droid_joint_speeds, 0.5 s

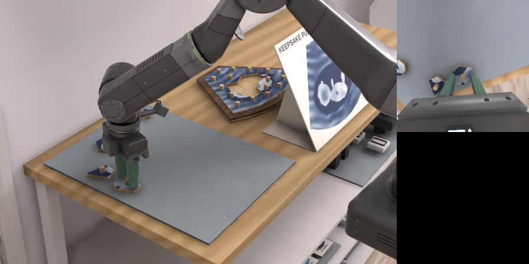R joints -37 61 65 0 54 -39, 588 319 33, 0 0 -100, -97 23 0, 36. Torso joints 456. Base. Camera -273 1090 874, 55 -64 -53, -76 -66 1

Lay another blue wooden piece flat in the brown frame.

[0.00, 0.00, 0.01, 0.00, -0.01, 0.00, 1.00, 0.000, 0.000, 0.000, 0.000]
